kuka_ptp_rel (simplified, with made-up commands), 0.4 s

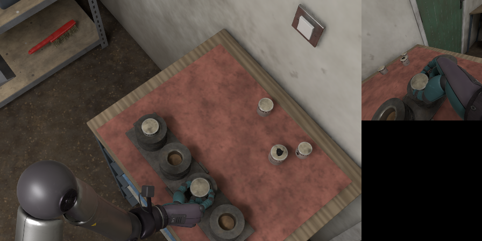R joints -41 49 -18 125 33 -52 73, 556 130 96, 69 45 -56, 58 -81 6, 29, tips 16 17 124, 15 76 125, 6 45 62, -10 43 56, -22 42 51. Torso joints 750. Camera 344 -130 1329, 21 34 -92, 84 -54 -1

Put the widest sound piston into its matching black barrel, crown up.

PTP_REL {A1 0.16, A2 1.89, A3 0.37, A4 -0.88, A5 0.33, A6 -0.87, A7 0.30}
GRIP(13.8)
SET_thumb({thumb_x -1.0, thumb_y -0.4, thumb_z 1.0})
